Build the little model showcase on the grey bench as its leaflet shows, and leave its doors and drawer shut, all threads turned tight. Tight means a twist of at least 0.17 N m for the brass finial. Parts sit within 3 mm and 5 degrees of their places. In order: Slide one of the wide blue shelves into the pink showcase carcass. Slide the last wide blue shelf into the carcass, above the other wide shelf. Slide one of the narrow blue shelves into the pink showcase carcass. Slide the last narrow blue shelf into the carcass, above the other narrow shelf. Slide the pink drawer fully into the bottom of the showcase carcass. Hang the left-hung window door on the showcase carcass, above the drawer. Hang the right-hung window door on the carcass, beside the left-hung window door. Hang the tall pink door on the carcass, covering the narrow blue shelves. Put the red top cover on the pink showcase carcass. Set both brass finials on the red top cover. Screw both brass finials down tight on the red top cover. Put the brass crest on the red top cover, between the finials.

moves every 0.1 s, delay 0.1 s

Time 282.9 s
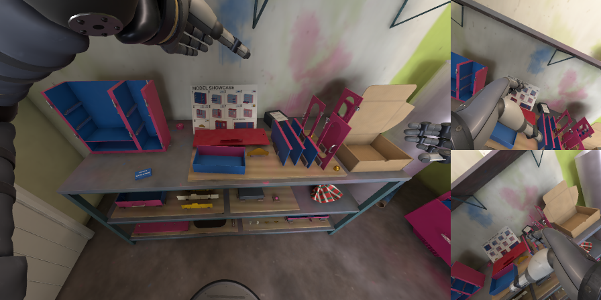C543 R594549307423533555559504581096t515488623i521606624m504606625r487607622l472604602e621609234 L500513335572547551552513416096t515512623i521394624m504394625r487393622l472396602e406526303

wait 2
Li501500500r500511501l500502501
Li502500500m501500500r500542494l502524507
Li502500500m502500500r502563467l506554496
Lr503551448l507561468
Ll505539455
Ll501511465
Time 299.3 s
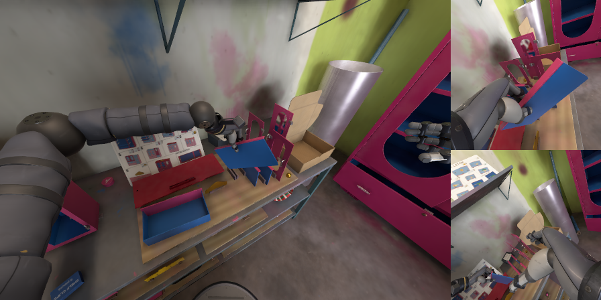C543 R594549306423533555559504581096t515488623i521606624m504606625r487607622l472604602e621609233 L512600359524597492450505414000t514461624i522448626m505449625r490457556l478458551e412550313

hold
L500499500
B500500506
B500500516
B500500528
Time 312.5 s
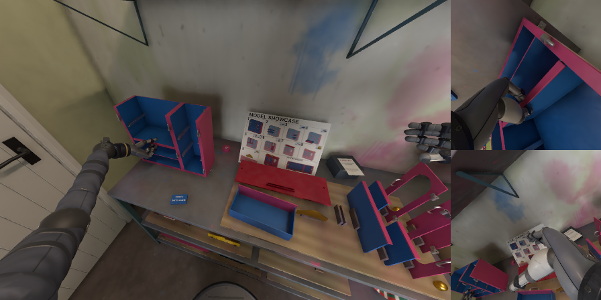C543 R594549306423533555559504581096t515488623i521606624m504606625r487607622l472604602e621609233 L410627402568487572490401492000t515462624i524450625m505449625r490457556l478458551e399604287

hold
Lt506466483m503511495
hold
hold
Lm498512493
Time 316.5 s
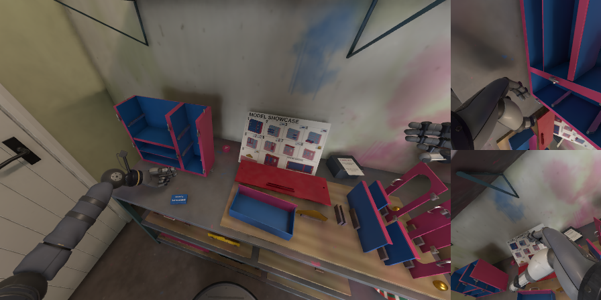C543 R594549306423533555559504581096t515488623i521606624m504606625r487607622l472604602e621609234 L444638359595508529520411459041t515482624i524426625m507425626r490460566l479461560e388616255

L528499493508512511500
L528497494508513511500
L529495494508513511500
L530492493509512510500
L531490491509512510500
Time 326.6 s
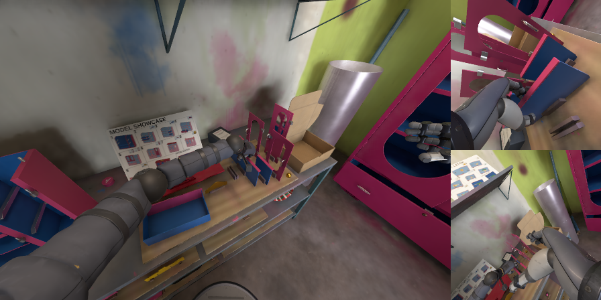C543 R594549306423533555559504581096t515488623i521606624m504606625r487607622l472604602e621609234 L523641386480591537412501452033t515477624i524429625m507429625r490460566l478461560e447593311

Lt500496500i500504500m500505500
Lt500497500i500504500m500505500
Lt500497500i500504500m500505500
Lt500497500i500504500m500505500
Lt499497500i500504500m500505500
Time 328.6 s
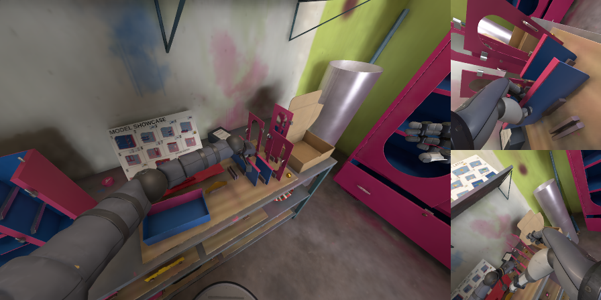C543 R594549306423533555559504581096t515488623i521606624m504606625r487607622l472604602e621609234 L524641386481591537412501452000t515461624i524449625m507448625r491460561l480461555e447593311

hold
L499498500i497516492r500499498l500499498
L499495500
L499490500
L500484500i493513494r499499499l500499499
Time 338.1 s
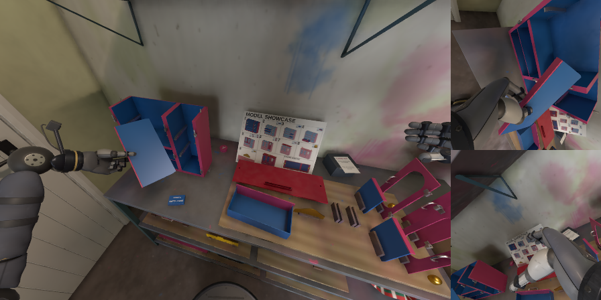C543 R594549306423533555559504581096t515488623i521606624m504606625r487607622l472604602e621609234 L414599348592513537531416454000t515461624i523447625m506449625r490457555l478458551e382612248

L476507508491487489500
L480506509491487489500
L482505510491487489500t499468483i497516493m498516491
L485505511491487489500
L487505512491487490500
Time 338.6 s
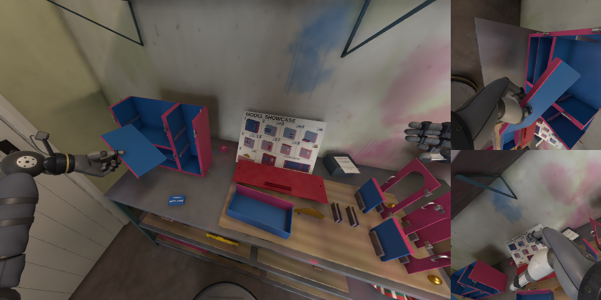C543 R594549306423533555559504581096t515488623i521606624m504606625r487607622l472604602e621609234 L401602354582503557520405477000t515461624i522447625m507449625r490457555l478458551e383612249

L489504513491487490500
L491503513491488490500
L493503512492489490500
L495502511493490492500
L497501508495493494500
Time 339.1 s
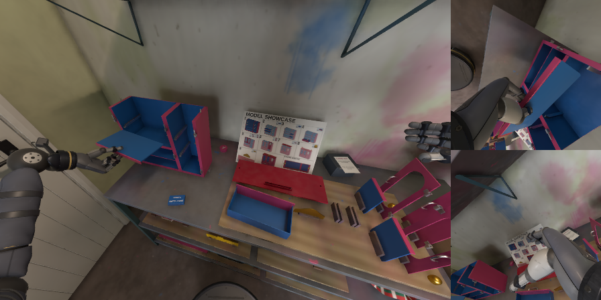C543 R594549306423533555559504581096t515488623i521606624m504606625r487607622l472604602e621609233 L396605361567501574505400496000t515461624i522447625m507449625r490457555l478458551e384611254

L498500504497496497500
L499500501499498499500
hold
L500499500
hold
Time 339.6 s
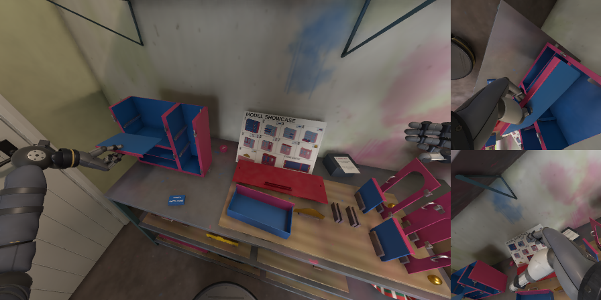C543 R594549306423533555559504581096t515488623i521606624m504606625r487607622l472604602e621609234 L395605363563501578501400501000t515461624i522447625m507449625r490457555l478458551e384611255

hold
L501499500502500500500
L501499500503499500500
L501498500505499501500
L501498501507499502500
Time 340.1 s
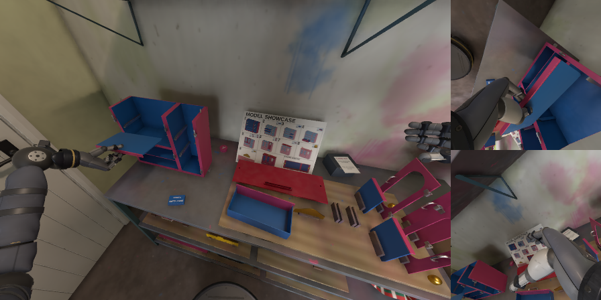C543 R594549306423533555559504581096t515488623i521606624m504606625r487607622l472604602e621609233 L395605364562499578501400498000t515461624i522447625m507449625r490457555l478458551e385612254

L502499501507498502500
L501499501507498502500
L500498500506499502500t498468483
L501499500504499501500
hold
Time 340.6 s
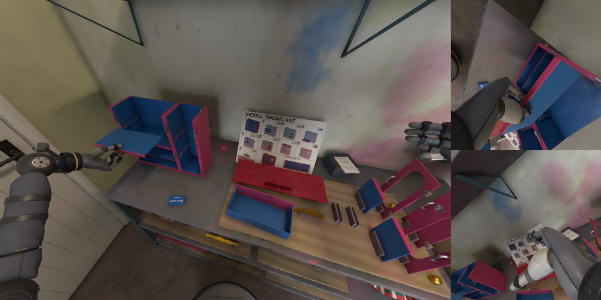C543 R594549306423533555559504581096t515488623i521606624m504606625r487607622l472604602e621609233 L395604364561493579505401487000t515461624i522447625m507449625r490457555l478458551e387615252

hold
hold
L500499501500502501500
L499499502500504501500
L499499505500504500500
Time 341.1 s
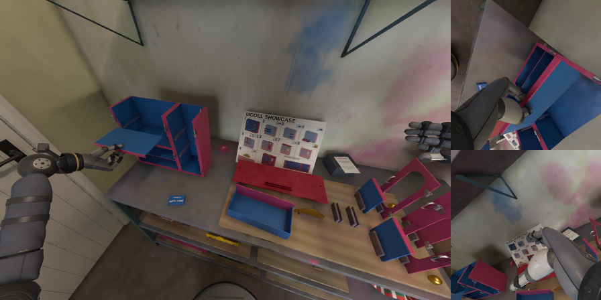C543 R594549306423533555559504581096t515488623i521606624m504606625r487607622l472604602e621609234 L395604365562493578506401486000t515461624i522448625m507449625r490457555l478458551e387615253

L501500508499504500500
L502499511
L503499511
L501499509501499500500
L499499507501498500500
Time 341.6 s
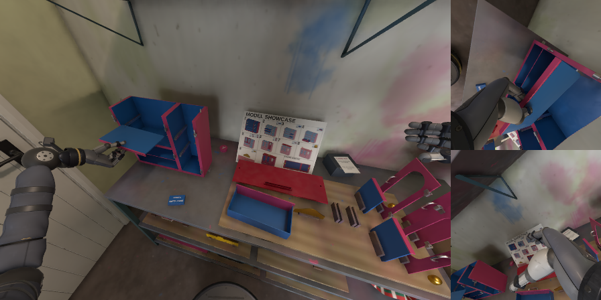C543 R594549306423533555559504581096t515488623i521606624m504606625r487607622l472604602e621609233 L396604370565494576505401487000t515461624i522448625m507449625r490457555l478458551e387613258

L501500506500497500500
L504499507500496500500
L507499510
L509499514500498500500
L509500519500498500500
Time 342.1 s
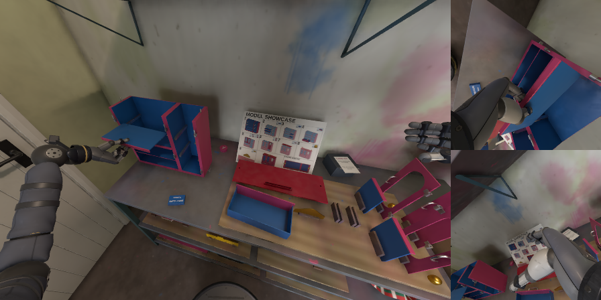C543 R594549306423533555559504581096t515488623i521606624m504606625r487607622l472604602e621609234 L397604374562494578506401487000t515461624i522448625m507449625r490457555l478458551e388613260

L509499522501498500500
L510499526
L510500530
L509500532
L510500530
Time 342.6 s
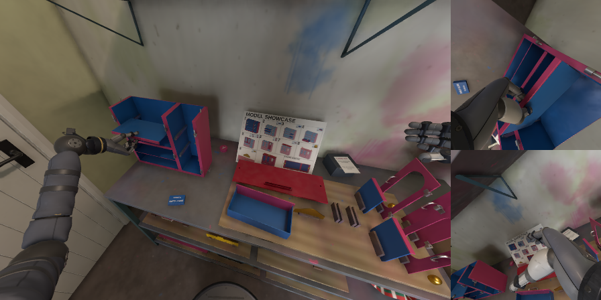C543 R594549306423533555559504581096t515488623i521606624m504606625r487607622l472604602e621609234 L402605389560493580506401487000t515461624i522448625m507449625r490457555l478458551e394610275

L508501524
L506501518
L503501511
L502500505
L500500502
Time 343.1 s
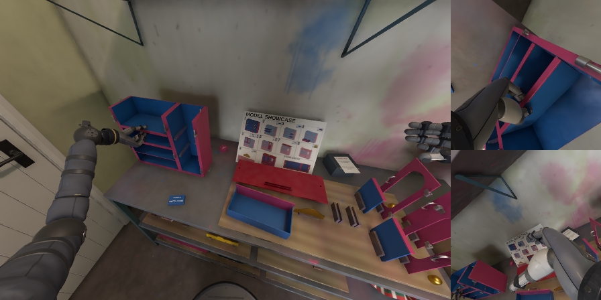C543 R594549306423533555559504581096t515488623i521606624m504606625r487607622l472604602e621609233 L406606399560493580506401487000t515461624i522447625m507449625r490457555l478458551e398608283

hold
hold
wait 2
Lt497468483i498515493
L500499499
hold
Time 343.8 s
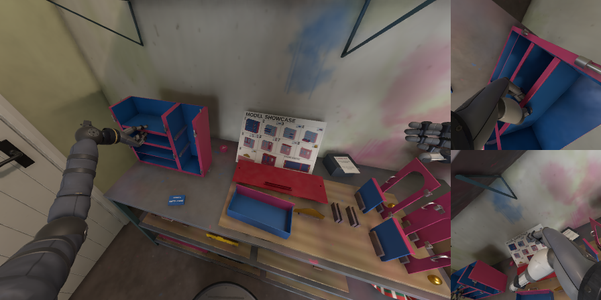C543 R594549306423533555559504581096t515488623i521606624m504606625r487607622l472604602e621609233 L406606400560493580506401487000t515461624i523448625m507449625r490457555l478458551e398608283

L500499499i497513494
hold
hold
L500499499500500500500t498475489i498510496m498512494
Lt499491497i500504499m499504498
Lt500501500i500499500m500499500
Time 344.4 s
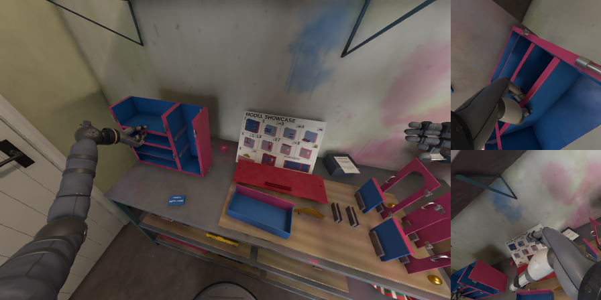C543 R594549306423533555559504581096t515488623i521606624m504606625r487607622l472604602e621609233 L406606400560494580506401487000t515462624i523447625m507449625r490457555l478458551e398608283

L501499500t500502500i500498500m501498500
Lt499503500i500497500m501497500
Lt500504499i500496499m500497499
Lt500511500i501487500m500485500r500502504l500502504
Lt500517500i500483499m499480499l500501503
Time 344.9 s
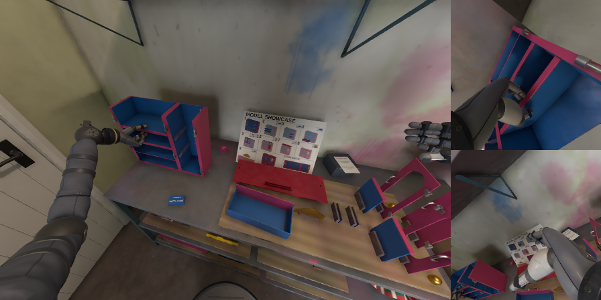C543 R594549306423533555559504581096t515488623i521606624m504606625r487607622l472604602e621609234 L406605400560493580506401487012t515468624i523440625m507442625r490457556l478459551e398608283

Lt500513501i500485500m499483500r500502507l501502506
Lr500501504l501501503
Ll500500502
Lr500500502l500500502
hold
L499501497r500500502
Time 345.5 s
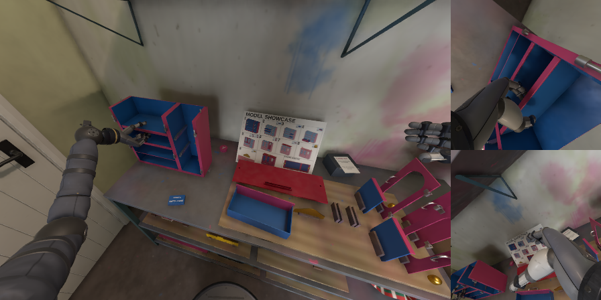C543 R594549306423533555559504581096t515488623i521606624m504606625r487607622l472604602e621609234 L406605400560493580506401487040t515481625i523425625m506425625r490459563l478461557e398608283

L498501494r500500502l500500502
L496501488
L495502482
L495502477500501500500
L496502474501502501500
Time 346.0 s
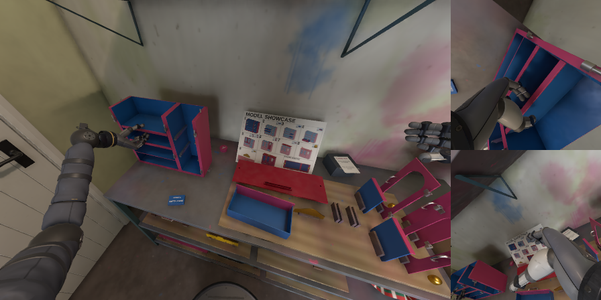C543 R594549306423533555559504581096t515488623i521606624m504606625r487607622l472604602e621609233 L404606395560494580506401487040t515481625i523425625m506425625r490459566l478461560e396610278

L502503474502504504500
L510505475502506506500
L518507479503508509500
L524508482504510511500e495505483
L528509483505512512500
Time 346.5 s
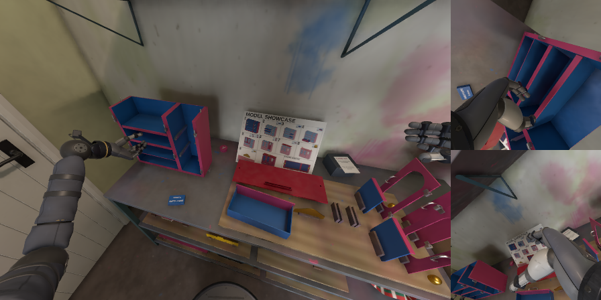C543 R594549306423533555559504581096t515488623i521606624m504606625r487607622l472604602e621609234 L409609380568498573516403482040t515481625i523425625m506425625r490459566l478461560e391615265

L529509483505512512500
L530509484505512512500
L529509484505513512500
L529509484505513512500
L529509484505512512500
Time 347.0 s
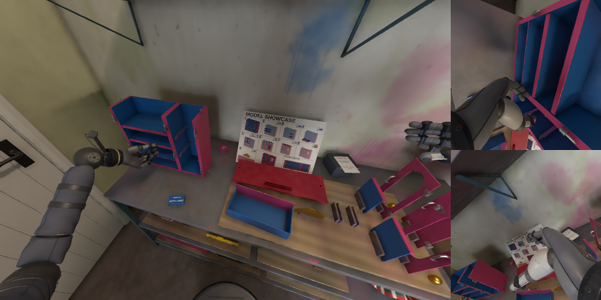C543 R594548306423533555559504581096t515488623i521606624m504606625r487607622l472604602e621608234 L426615371582509556532411468040t515481625i523425625m506425625r490459566l478461560e391617259

L530508483504512512500
L530508483504512512500
L530508484505512512500
L530509484505512512500
L530509484505512512500
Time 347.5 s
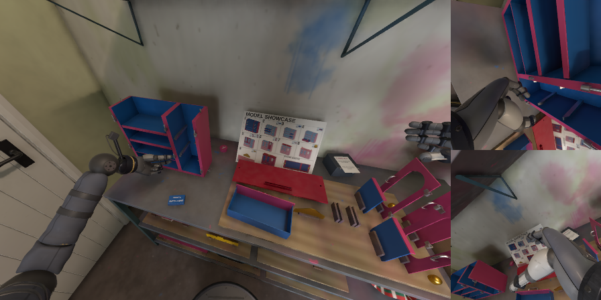C543 R594548306423533555559504581096t515488623i521606624m504606625r487607622l472604602e621608234 L442620361589525538542423452040t515481625i523425625m506425625r490459566l478461560e391617257

L530509484505512512500
L531508483505512512500
L530508484505511512500
L527507485504510511500
L523506487503509510500
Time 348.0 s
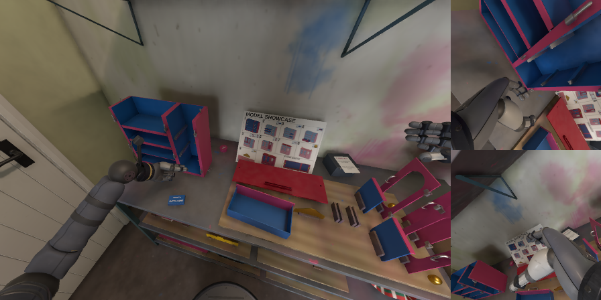C543 R594548306423533555559504581096t515488623i521606624m504606625r487607622l472604602e621608234 L459625351588542522546439436040t515481625i523425625m506425625r490459566l478461560e392618258

L517504491502507507500
L511503495501504504500
L505501498501502502500
L501500499
hold
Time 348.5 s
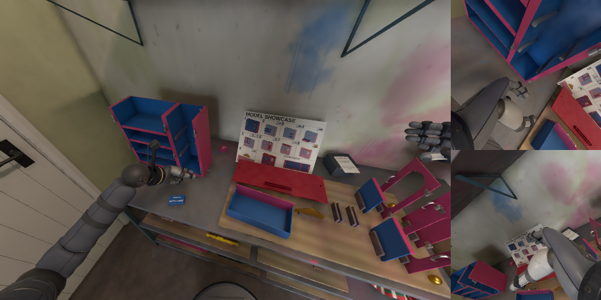C543 R594548306423533555559504581096t515488623i521606624m504606625r487607622l472604602e621608234 L465627348585550516545445430040t515481625i523425625m506425625r490459566l478461560e393619259

hold
hold
B500500495
B500500487
B500500477
R501500499 L501500500 B500500468
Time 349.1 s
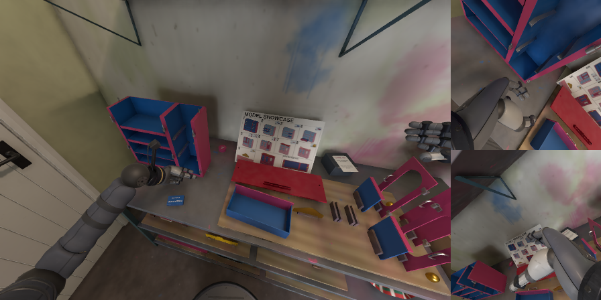C543 R594548306423533555559504581096t515488623i521606624m504606625r487607622l472604602e622608232 L465627347585550516545445430040t515481625i523425625m506425625r490459566l478461560e394619260

B500500459
R501500499 B500500451
L501499500 B500500444
B500500438
R501500499 L501500500 B500500432
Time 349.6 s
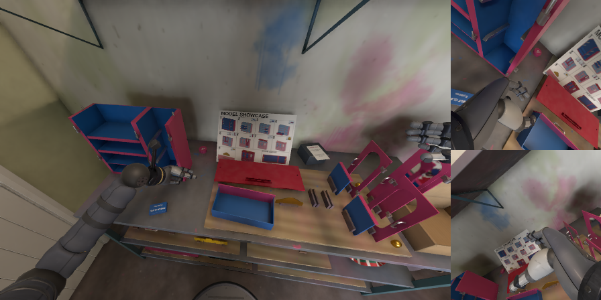C543 R594548306423533555559504581096t515488623i521606624m504606625r487607622l472604602e622609230 L465627348585550516545445430040t515481625i523425625m506425625r490459566l478461560e395619262

B500500428
B500500424
B500500421
B500500419
B500500419
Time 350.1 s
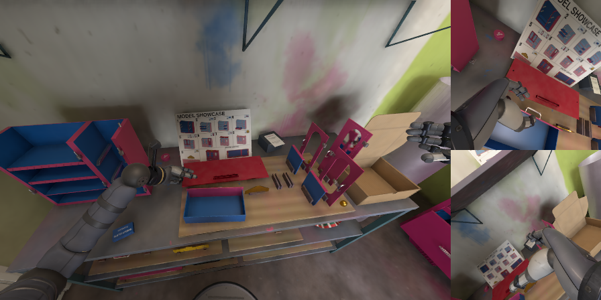C543 R594548306423533555559504581096t515488623i521606624m504606625r487607622l472604602e622609230 L466627348585550516545445430040t515481625i523425625m506425625r490459566l478461560e395619263

B500500420
B500500421
B500500424
B500500428
B500500433
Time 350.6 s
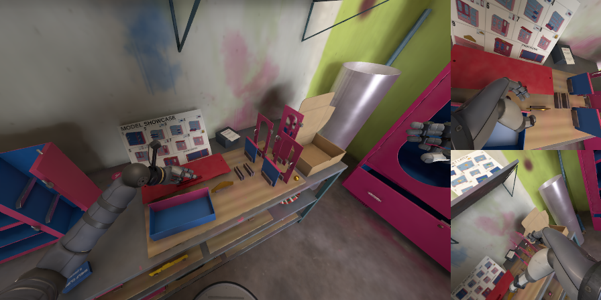C543 R594548306423533555559504581096t515488623i521606624m504606625r487607622l472604602e621609234 L466627348585550516545445430040t515481625i523425625m506425625r490459566l478461560e393619259

B500500438
B500500445
B500500453
R499500501 B500500461
B500500470
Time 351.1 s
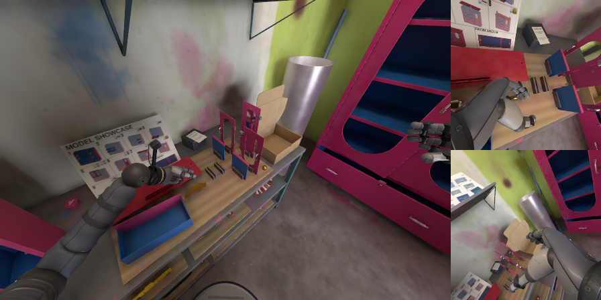C543 R594548306423533555559504581096t515488623i521606624m504606625r487607622l472604602e621609232 L466627348585550516545445430040t515481625i523425625m506425625r490459566l478461560e394619261

L499500500 B500500479
B500500488
R498500501 L498500499
hold
R499499500
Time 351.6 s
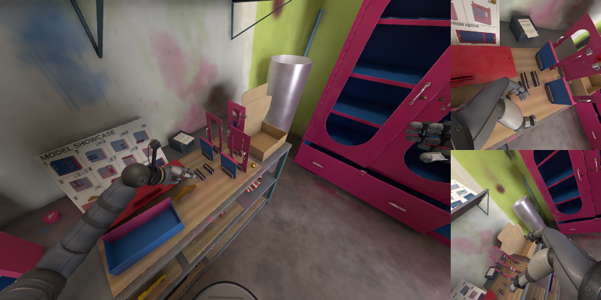C543 R594549307423533555559504581096t515488623i521606624m504606625r487607622l472604602e621609234 L465627347585550516545445430040t515481625i523425625m506425625r490459566l478461560e393619259

hold
hold
L501500501501501501500t500497499i500502500m500502500
L502500502501503502500t501495499i500501500m500501500
L504500504502505504500t501484497i500507499m500507499r500500498l501500498
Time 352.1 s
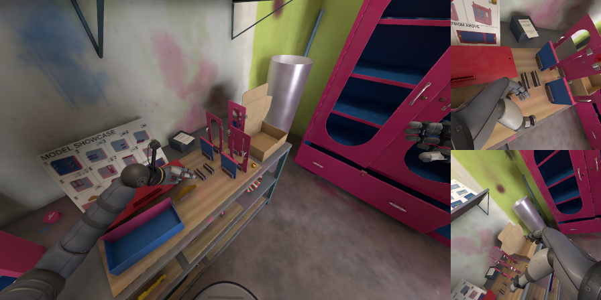C543 R594548306423533555559504581096t515488623i521606624m504606625r487607622l472604602e621608234 L465627348585551515545446429038t515479624i523426625m506426625r490459566l478461560e393619260

L505500505504507507500t500498500i500501500m500501500r500501500l501500500
L507499507505509509500t501487497i500507499m500507498r500500499l500500499
L509499508505511510500t500507502i500499501m500499501r500500501l500500501
L509499508506513511500
L509500508506513512500t499509502
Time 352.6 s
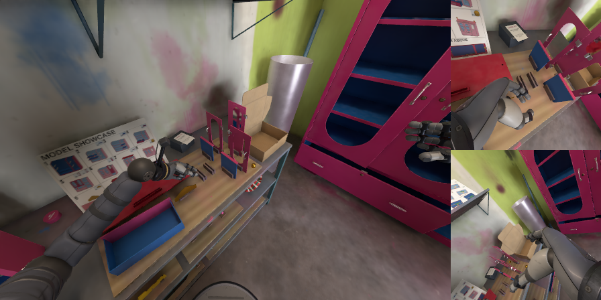C543 R594548306423533555559504581096t515488623i521606624m504606625r487607622l472604602e621608234 L469628351578562506539459418025t516471623i523431625m506431625r490460565l479461559e395616268

L509499507506513512500
L509498506506513511500
L508497506507513511500
L508497505507513512500
L508497504506513512500
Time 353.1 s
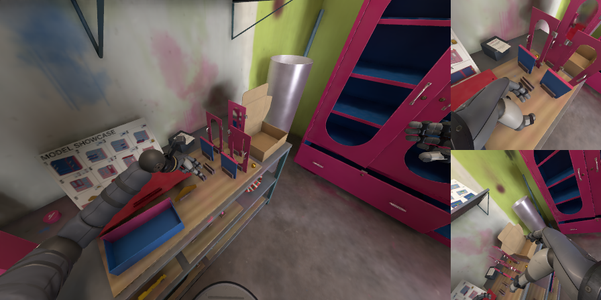C543 R594548306423533555559504581096t515488623i521606624m504606625r487607622l472604602e621608234 L473628354563578497524477406033t515477625i523429626m506429625r490459566l479461559e397612277

L508497504506512511500
L507496504507512511500
L507496503507513512500
L508495503506513512500
L508495503506512512500
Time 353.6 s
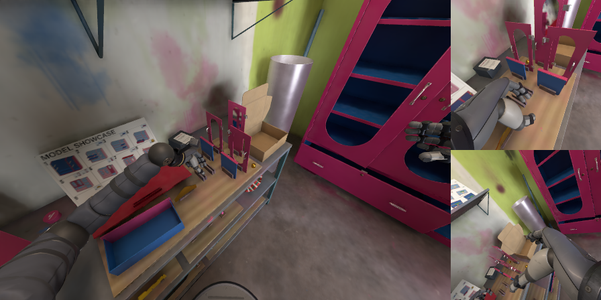C543 R594548306423533555559504581096t515488623i521606624m504606625r487607622l472604602e621608234 L476626356542590494504492400033t515477625i523429626m506429625r490459566l479461559e399608285

L509496503507512512500
L509496503507513511500
L510497504506513512500
L511497505506512512500
L512498506506512512500
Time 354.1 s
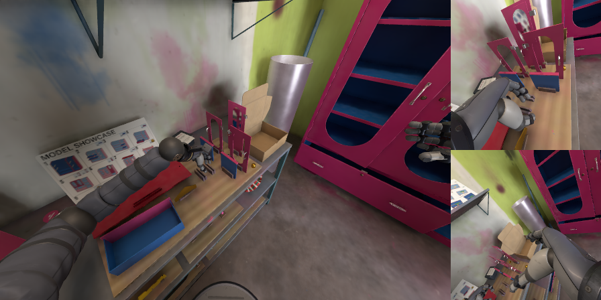C543 R594548306423533555559504581096t515488623i521606624m504606625r487607622l472604602e621608234 L481624358520598498481502402033t515477625i523429626m506429625r490459566l479461559e404604292

L513499508507513512500
L516500509507513512500
L517501510506512512500
L518502512506512512500
L520502514507512512500
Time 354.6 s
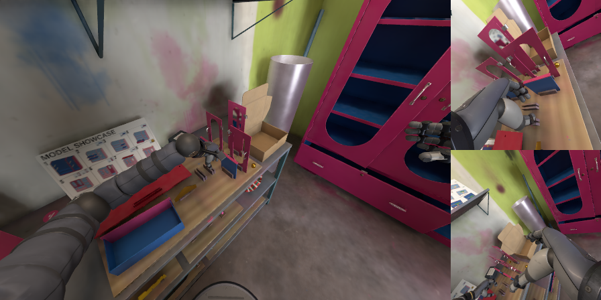C543 R594548306423533555559504581096t515488623i521606624m504606625r487607622l472604602e621608234 L488624363497600508457506410033t515477625i523429626m506429625r490459566l479461559e412600300

L522504516507512512500
L523505517506512512500
L523506518506512512500
L523506518506511511500
L520505516505510509500
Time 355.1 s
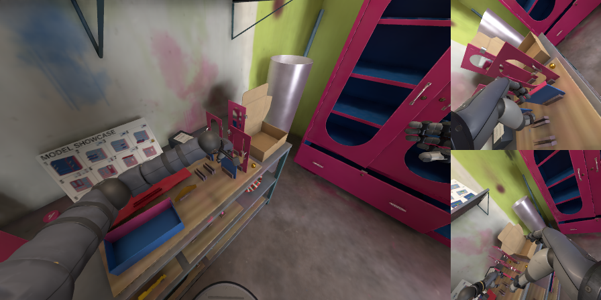C543 R594548306423533555559504581096t515488623i521606624m504606625r487607622l472604602e621608234 L499627373478595522437504423033t515477625i523429626m506429625r490459566l479461560e425595308

L516504513504508508500
L511503509503505505500
L507503505502503503500e507495504
L503501502
hold
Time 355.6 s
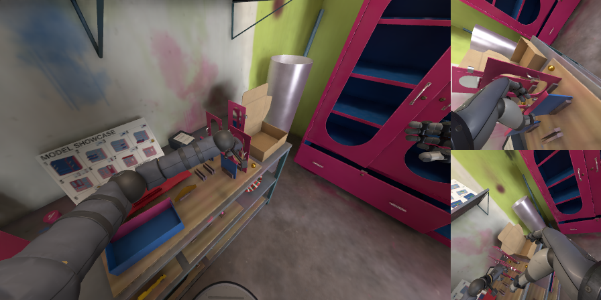C543 R594548306423533555559504581096t515488623i521606624m504606625r487607622l472604602e621608234 L506629379470591530428500430033t515477625i523429626m506429625r490459566l479461560e432592311

L500500500
hold
L500501500
L500504500500501500500
L499508501
L497514502
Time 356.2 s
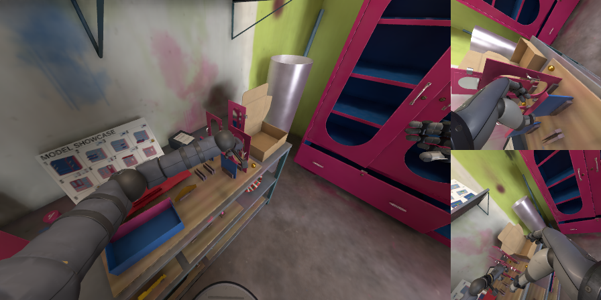C543 R594548306423533555559504581096t515488623i521606624m504606625r487607622l472604602e621608234 L506629379471591531428500431033t515477625i523429626m506429625r490459566l479461560e432592311

L497518502
L497519502
L498518502
L498514502
L499508502
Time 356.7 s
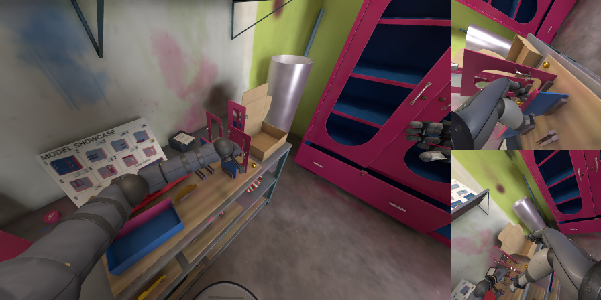C543 R594548306423533555559504581096t515488623i521606624m504606625r487607622l472604602e622608234 L505638380471591531428500431033t515477625i523429626m506429625r490459566l479461560e432596309

L499504501
hold
hold
Lt500495500i500505500m500504500
Lt500494500i500506500m500505500
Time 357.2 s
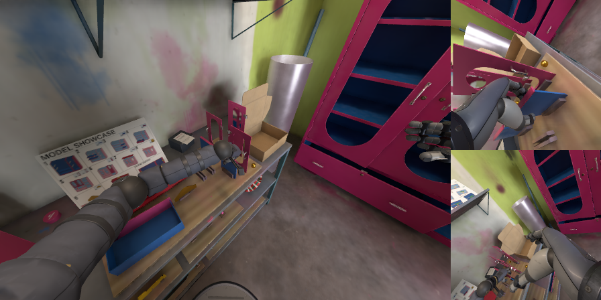C543 R594548306423533555559504581096t515488623i521606624m504606625r487607622l472604602e622608234 L504641381471591531428500431031t515476625i523430626m506430625r490459566l479461560e432597308

Lt500494500i500506500m500505500
Lt500495500i500506500m500505500
Lt500496500i500506500m500505500
Lt500496500i500506500m500505500
Lt500495500i500506500m500505500
